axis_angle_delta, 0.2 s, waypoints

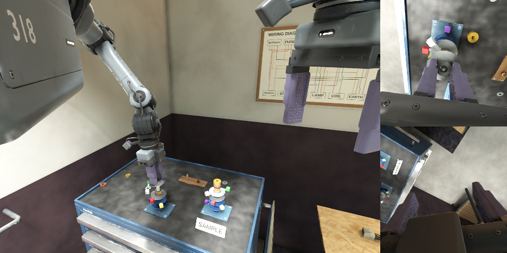R 386 -64 455, 0 0 -100, 0 -100 0, 94. L 214 384 134, 9 -9 -99, 70 71 0, 24. Base. Camera 149 -244 542, 28 90 -33, 95 -31 -3

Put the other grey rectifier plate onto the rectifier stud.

right position: 0.0 0.0 0.0
left position: -0.2 0.1 -0.7; rotation: -0.50 -0.62 0.61 4.9; gripper: 0.0
base: 0.0 0.0 0.0
